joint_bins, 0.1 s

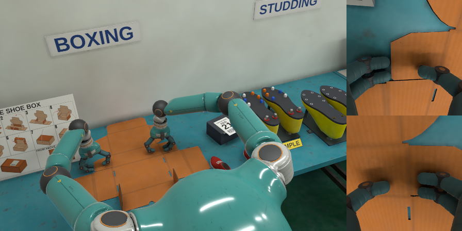R joints 108 42 -91 69 -78 68 -34, 607 -89 4, 2 12 -99, -15 -98 -12, 37, tips 0 -29 130, 12 26 129, -12 26 129. L joints 95 43 -66 53 -91 83 -70, 646 189 3, -2 -13 -99, -14 -98 13, 37, tips 0 28 129, 12 -27 130, -12 -27 131. Torso joints 413. Base. Camera -354 249 949, 74 -32 -59, -44 -90 -6

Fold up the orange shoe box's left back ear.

128 128 128 129 128 128 128 78 128 128 128 128 128 128 128 128 128 129 129 130 129 131 129 128 76 128 128 128 128 128 128 128 128 128 128 128 128 128
